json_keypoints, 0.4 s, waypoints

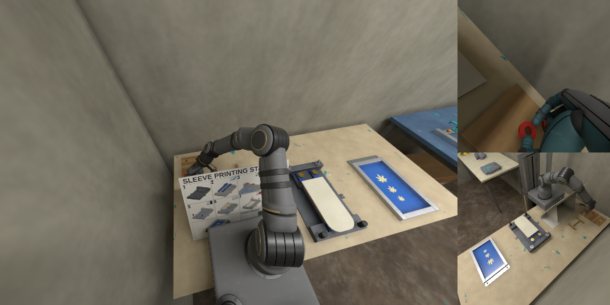R 456 220 32, 0 0 -100, 2 100 0, 10, tips 15 23 91, 15 53 91, 5 38 54. Base. Camera 15 142 737, 62 -14 -77, -22 -98 0
{"arm": {"points": [455.9, 219.8, 152.3, 455.7, 205.2, 32.2, 456.2, 235.0, 32.3], "thumb": [14.7, 23.1, 90.6], "index": [15.0, 53.3, 91.4], "middle": [5.3, 37.7, 54.4]}, "base": [0.0, 0.0, 0.000]}

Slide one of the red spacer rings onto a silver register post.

{"arm": {"points": [480.8, 144.4, 228.9, 479.6, 130.4, 109.0, 482.7, 157.4, 108.9], "thumb": [14.7, 24.6, 89.5], "index": [15.3, 50.7, 90.0], "middle": [5.3, 36.6, 56.5]}}
